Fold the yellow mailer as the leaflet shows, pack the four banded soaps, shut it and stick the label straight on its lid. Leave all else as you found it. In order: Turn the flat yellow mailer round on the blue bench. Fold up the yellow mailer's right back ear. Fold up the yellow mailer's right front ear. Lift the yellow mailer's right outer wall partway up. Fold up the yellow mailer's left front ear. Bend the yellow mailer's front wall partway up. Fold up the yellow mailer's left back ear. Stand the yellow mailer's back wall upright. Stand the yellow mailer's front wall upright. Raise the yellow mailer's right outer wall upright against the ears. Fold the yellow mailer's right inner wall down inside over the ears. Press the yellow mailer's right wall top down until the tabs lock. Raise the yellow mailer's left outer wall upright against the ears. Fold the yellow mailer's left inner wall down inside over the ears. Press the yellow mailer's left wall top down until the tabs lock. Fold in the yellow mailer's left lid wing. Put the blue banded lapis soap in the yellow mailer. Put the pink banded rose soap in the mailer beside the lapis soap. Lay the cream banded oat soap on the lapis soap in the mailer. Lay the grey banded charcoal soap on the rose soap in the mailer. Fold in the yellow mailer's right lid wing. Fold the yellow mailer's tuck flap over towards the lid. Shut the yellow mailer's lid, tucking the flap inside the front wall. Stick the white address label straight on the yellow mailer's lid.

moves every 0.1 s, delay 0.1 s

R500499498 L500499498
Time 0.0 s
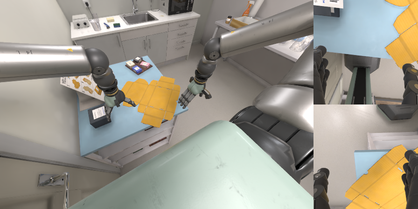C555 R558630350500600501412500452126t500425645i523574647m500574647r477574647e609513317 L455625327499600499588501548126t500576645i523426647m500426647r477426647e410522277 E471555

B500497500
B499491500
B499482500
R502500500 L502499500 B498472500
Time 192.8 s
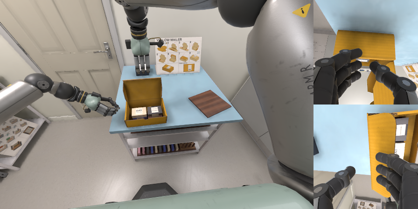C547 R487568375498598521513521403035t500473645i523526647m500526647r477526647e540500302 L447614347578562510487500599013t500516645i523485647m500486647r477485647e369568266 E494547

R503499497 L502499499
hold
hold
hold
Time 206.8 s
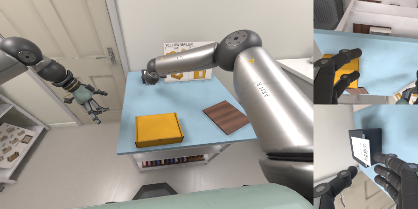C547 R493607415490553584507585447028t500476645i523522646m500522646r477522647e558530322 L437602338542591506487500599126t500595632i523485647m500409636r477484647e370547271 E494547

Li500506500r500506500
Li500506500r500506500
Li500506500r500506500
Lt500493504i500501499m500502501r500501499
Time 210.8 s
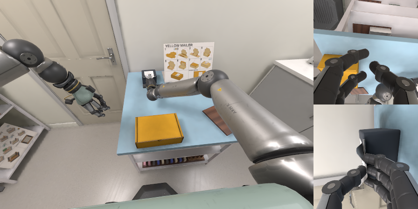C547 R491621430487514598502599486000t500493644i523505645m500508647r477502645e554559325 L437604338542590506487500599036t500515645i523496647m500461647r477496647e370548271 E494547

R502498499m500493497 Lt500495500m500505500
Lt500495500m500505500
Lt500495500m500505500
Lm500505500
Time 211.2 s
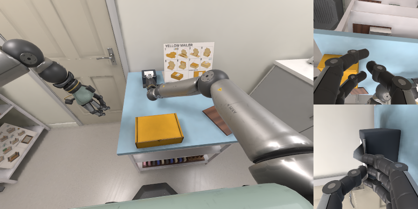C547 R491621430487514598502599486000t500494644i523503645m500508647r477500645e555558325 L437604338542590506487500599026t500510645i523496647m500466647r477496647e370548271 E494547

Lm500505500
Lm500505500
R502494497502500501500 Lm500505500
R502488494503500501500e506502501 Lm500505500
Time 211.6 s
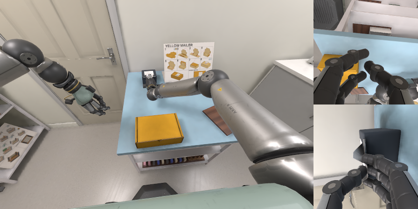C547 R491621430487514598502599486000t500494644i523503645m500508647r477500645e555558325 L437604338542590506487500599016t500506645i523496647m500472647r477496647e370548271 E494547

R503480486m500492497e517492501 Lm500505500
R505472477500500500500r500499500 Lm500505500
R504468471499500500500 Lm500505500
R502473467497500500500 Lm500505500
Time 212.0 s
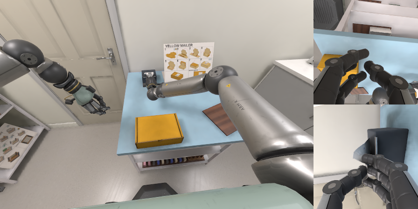C547 R492611423487512598502599488000t500495644i523503645m500508647r477500645e564551326 L437604338542591506487500599010t500506645i523496647m500478647r477496647e370548270 E494547

R501479460496500500500 Lm500505500
R499487454495500499500 Lm500505500
R497492450495500499500 Lm500505500
R496495447495500499500 Lm500505500
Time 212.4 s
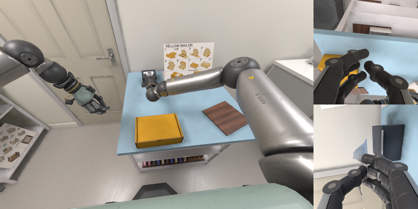C547 R492604408487518598502598482000t500495644i523503645m500508647r477499645e573548325 L437604338542590506487500599005t500506645i523496647m500483647r477496647e370548271 E494547

R496496446494500500500 Lm500505500
R495496446494500500500 Lm500505500
R495496445495500499500 Lm500505500
R496496446495501499500 Lm500505500
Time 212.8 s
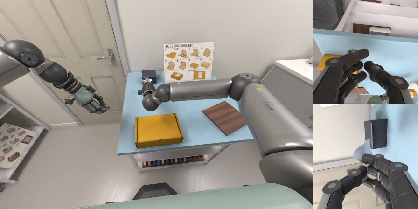C547 R489602382487527595504596473000t500495644i523503645m500508647r477499645e583573322 L437604338542590506487500599000t500506645i523496647m500489647r477496647e370548271 E494547

R496496446495501499500 Lm500505500
R497496447495501500500 Lt500499500m500501500
R498497462496501500500 Lt500496498i500501499m500502499r500502499
R500499484 Lt500497499m500501499r500501500
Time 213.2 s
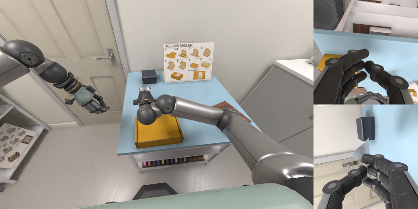C547 R488601360488535593504594465000t500495644i523503645m500508647r477499645e577604310 L437604339542590506487500599000t500507646i523496647m500491647r477496647e370548271 E494547

Lt500496498i500502499m500503498r500502499
Li500501500m500502499r500501500
R501500499 Lt500498499
Rt500505498m500491497 Lt500498499
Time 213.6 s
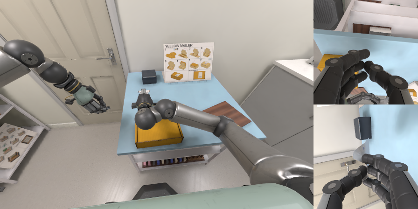C547 R488601358488536593505593464000t500495644i523503645m500508647r477499645e577604309 L437604339542591506487500599000t500505645i523498646m500491647r477498646e370548271 E494547

hold
R500499498 Li500499500
Lr500499500
hold
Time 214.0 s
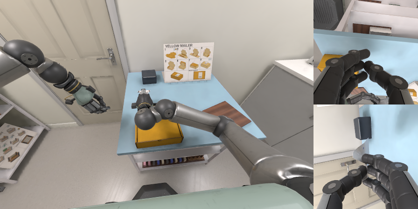C547 R487601358488536593505593464000t500494644i523503645m500508647r477499645e576604309 L437604339542590506487500599000t500505645i523498646m500490647r477498646e370548271 E494547

hold
B499500500
B492497500
R501499498 Li500501500r500501500 B480491500
B466486500
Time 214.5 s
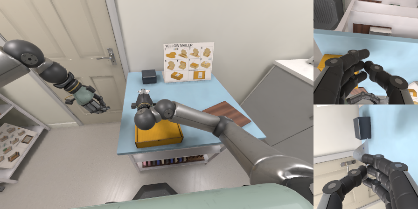C548 R488601357488536592505593464000t500494644i523503645m500508647r477499645e578604306 L437605338542590505487500599000t500505645i523497646m500490647r477497646e372548268 E494547

B455481499
B449478499
B446477499
Li500499500r500499500 B447478499
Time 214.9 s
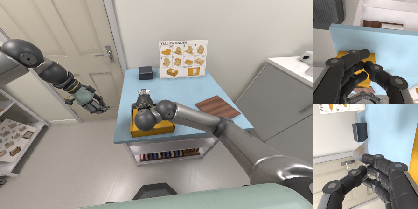C547 R488600357488536593504593465000t500494644i523503645m500508647r477499645e578604307 L437604338542591506487499599000t500505645i523498646m500490647r477498646e372548268 E494547

B450479499
B458482500
B468486500
Ri500499500m500491496 B480491500
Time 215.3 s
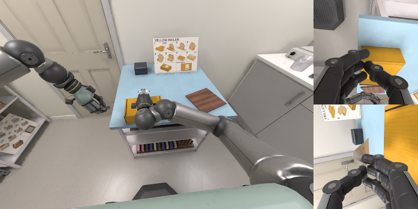C547 R487601358488536593504593465000t500494644i523503645m500508647r477499645e576604310 L437604339542591506487499599000t500505645i523497646m500490647r477497646e370548272 E494547

Li500501500r500501500 B492497500
hold
hold
hold
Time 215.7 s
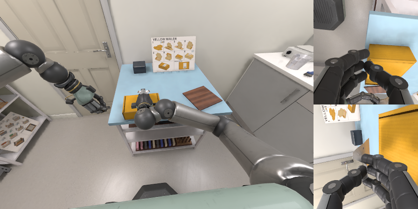C547 R487601359488536593505593464000t500494644i523502645m500508647r477499645e576604310 L437604339542591506487500599000t500505645i523497646m500490647r477497646e370548271 E494547

hold
Li500499500r500499500
hold
hold
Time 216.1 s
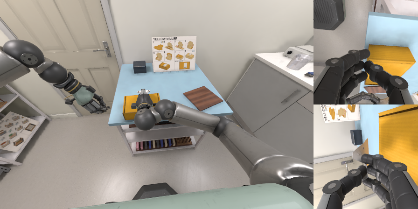C547 R487601358488536593504593464000t500494644i523502645m500508647r477499645e576604310 L437604339542591506487499599000t500505645i523498646m500490647r477498646e370548271 E494547

hold
hold
Li500501500r500501500
hold
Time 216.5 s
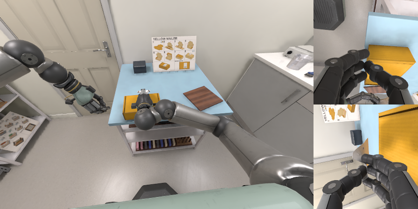C547 R487601358488536593505593464000t500494644i523502645m500508647r477499645e576604309 L437604339542590506487500599000t500505645i523497646m500490647r477497646e370548271 E494547

hold
hold
hold
Rt500505498m500490495 Li500499500r500499500
hold
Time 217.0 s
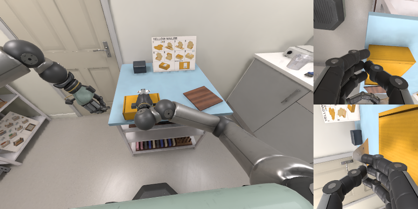C547 R487601358488536593505593464000t500494645i523502645m500508647r477499645e576604309 L437604339542590506487500599000t500505645i523498646m500490647r477498646e370548271 E494547

hold
hold
hold
Li500501500r500501500
hold
hold
hold
hold
Li500499500r500499500
hold
hold
hold
hold
Li500501500r500501500
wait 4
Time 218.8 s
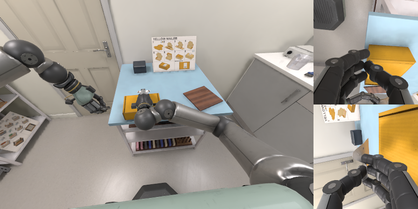C547 R487601358488536593505593464000t500494645i523502645m500508647r477499645e576604309 L437604339542590506487500599000t500505645i523497646m500490647r477497646e370548271 E494547

Li500499500r500499500
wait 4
R502508498499500500500e500511497 L510498517500500503500e515491520
R502518497497500500500e502511496 L519497536500500507500t500501499i500498500m500501499r500498500e530476538
R503521498496500500500 L524497543500500509500t500507500i500492500m500497499r500492500e539466542
R503519497497499500500 L524496543501500509500t500510500i500489500m500495499r500489500e543464538
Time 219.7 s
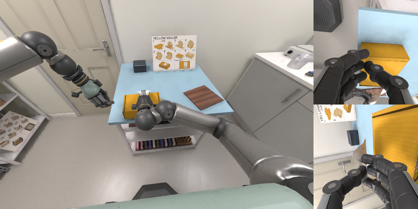C547 R488606357488539591505592461000t500494645i523502645m500508647r477499645e577606308 L443602351535594506487499599000t500507644i523495646m500490647r477495646e381537283 E494547

R502515496 L522497541501500509500t500510500m500495500e548465534
R501509498 L520497540501499509500e554468532
L522497539501499509500e558478531
R501501499 L525499536501500508500e558491530
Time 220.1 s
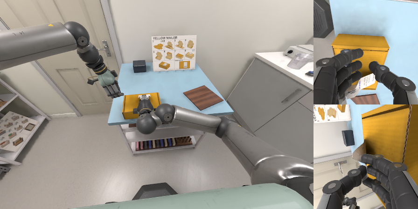C547 R488610357488540591505592460000t500494645i523502645m500508647r477499645e579604309 L452601370522597506487497599012t500516645i523486646m500486646r477486646e404524297 E494547

L531501528501500508500
L536503520501500509500
L542505512501500509500e560498516
L545506507501499508500e559499511
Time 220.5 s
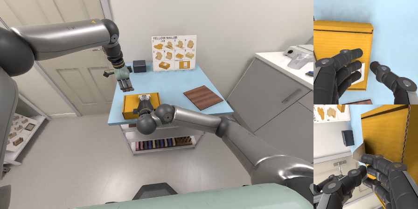C547 R488611356488540591505591460000t500494645i523502645m500508647r477499645e579604308 L467602380510599507487494599013t500516645i523486646m500485646r477486646e429523306 E494547

L547506505502499508500
L544506504502499508500
L527504501501500505500
L509501499
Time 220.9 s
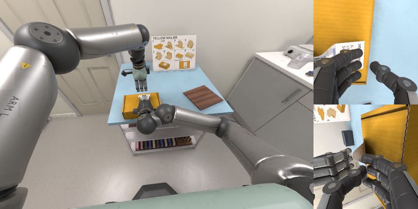C547 R488611356488540591505591460000t500494645i523502645m500508647r477499645e578604308 L483605382499600509487491599013t500516645i523486646m500485646r477486646e447524309 E494547

L498499499500500500500
hold
hold
hold
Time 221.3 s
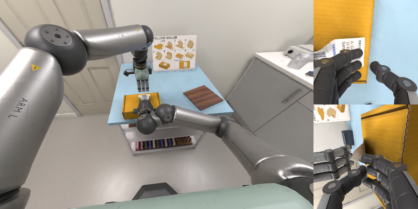C547 R488611356488540591505591460000t500494645i523502645m500508647r477499645e579604309 L484605382499600508487491599013t500516645i523486646m500485646r477486646e451525309 E494547

hold
L499499497
R499499500 L497499497
hold
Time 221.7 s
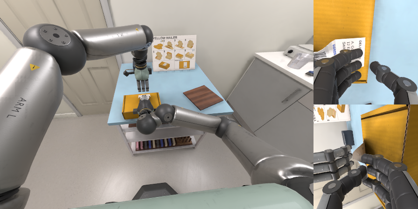C547 R488611357488540591505592460000t500494645i523502645m500508647r477499645e578604309 L484605382499600509487491599013t500516645i523486646m500485646r477486646e450525309 E494547

hold
hold
L500511498
Rt500504499m500492497 L500523499
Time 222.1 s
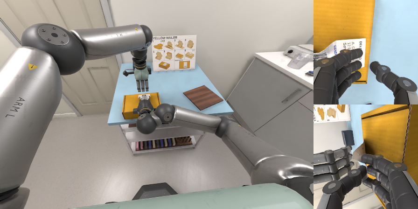C547 R488610357488540591505592460000t500494645i523502645m500508647r477499645e578604309 L484606382499600509487491599013t500516645i523486646m500485646r477486646e450526309 E494547

R499499499t500501500m500497499 L499526499
R499498499t500499500m500501500 L499520499
R499497499i500501500r500501500 L500515498
Rt500499500i500502500m500501500r500502500 L500510498
